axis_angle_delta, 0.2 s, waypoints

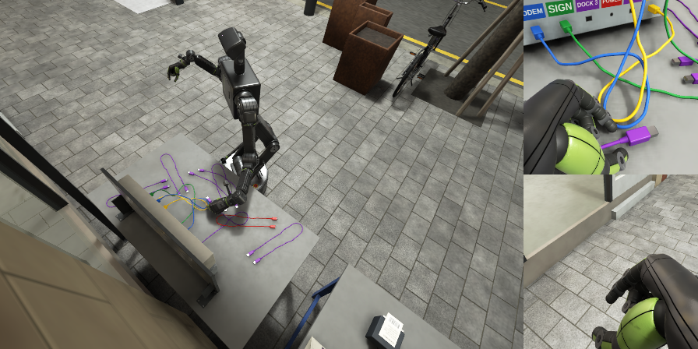R 400 -450 184, 41 45 -80, 74 -67 0, 18, tips 15 24 124, 15 70 125, 6 44 74, -10 40 66, -21 39 60. L 359 554 17, 20 -57 -80, -94 -34 0, 11, tips 15 -28 123, 16 -65 125, 6 -44 74, -10 -40 66, -21 -39 59. Base. Camera 404 1249 1310, -25 -51 -82, -94 34 8

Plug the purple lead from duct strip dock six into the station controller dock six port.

right position: 0.0 0.0 0.0; gripper: 1.8; thumb: 0.0 0.0 0.0; index: 0.0 0.0 0.0; middle: 0.0 0.0 0.0; little: 0.0 0.0 0.0
left position: 0.4 -1.3 0.0; gripper: 0.7; thumb: 0.0 -0.6 -0.1; index: 0.0 0.6 -0.1; middle: 0.0 0.0 -0.1; ring: 0.0 0.0 -0.1; little: 0.0 0.0 -0.1
